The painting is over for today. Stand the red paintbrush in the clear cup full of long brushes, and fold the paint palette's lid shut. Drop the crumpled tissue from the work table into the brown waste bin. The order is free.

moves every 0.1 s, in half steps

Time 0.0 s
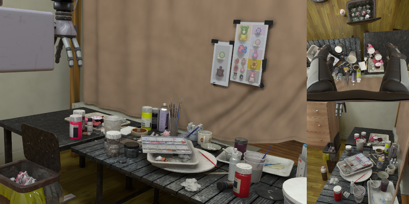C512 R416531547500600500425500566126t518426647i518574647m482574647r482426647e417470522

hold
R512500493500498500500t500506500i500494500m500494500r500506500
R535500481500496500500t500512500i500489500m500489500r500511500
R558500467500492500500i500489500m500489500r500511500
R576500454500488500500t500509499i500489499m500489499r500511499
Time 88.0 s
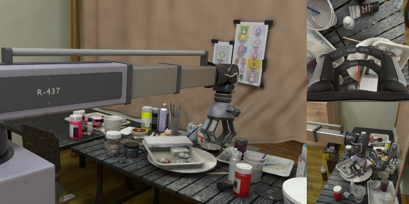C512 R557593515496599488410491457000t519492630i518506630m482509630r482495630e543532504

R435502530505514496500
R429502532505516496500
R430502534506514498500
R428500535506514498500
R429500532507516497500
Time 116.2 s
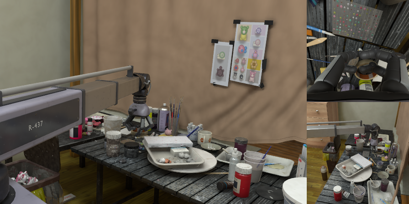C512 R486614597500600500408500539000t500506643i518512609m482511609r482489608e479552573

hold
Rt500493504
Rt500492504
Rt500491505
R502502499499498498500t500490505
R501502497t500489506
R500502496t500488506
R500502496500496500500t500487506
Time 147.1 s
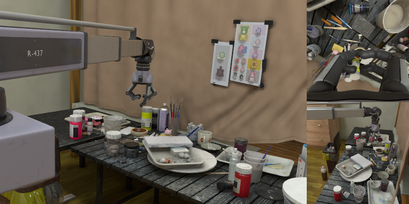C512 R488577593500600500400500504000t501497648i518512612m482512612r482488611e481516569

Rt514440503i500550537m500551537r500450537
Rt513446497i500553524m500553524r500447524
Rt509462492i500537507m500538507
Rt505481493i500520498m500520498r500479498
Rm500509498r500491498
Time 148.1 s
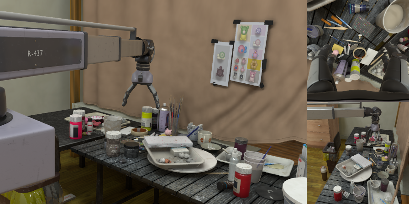C512 R488577593500600500400500504126t518426647i518574646m482574647r482426647e481516569

hold
hold
hold
hold
hold
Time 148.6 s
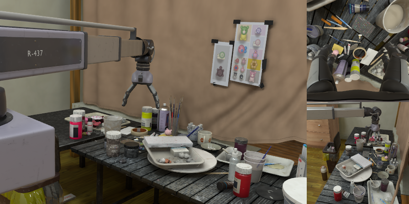C512 R488577593500600500400500504126t518426647i518574646m482574647r482426647e481516569

done
